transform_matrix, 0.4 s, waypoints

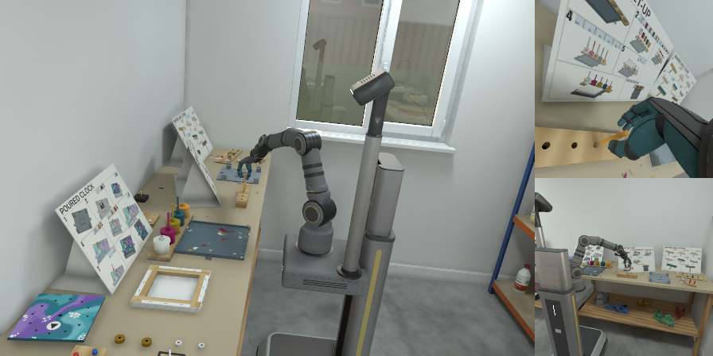R 387 -374 937, 0 0 -100, 81 -59 0, 25, tips 13 22 104, 18 59 105, 3 59 105. Base. Camera 225 1513 1625, 3 -94 -34, -99 -6 9
matrix: 0.589 0.808 -0.004 0.387 0.808 -0.589 0.003 -0.374 0.000 -0.005 -1.000 0.937; gripper: 0.025; thumb: 0.013 0.022 0.104; index: 0.018 0.059 0.105; middle: 0.003 0.059 0.105
base: 0.000 0.000 0.000

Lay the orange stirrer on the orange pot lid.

matrix: 0.589 0.808 -0.003 0.387 0.808 -0.589 0.003 -0.374 0.000 -0.004 -1.000 0.921; gripper: 0.023; thumb: 0.013 0.021 0.104; index: 0.018 0.057 0.105; middle: 0.003 0.057 0.105
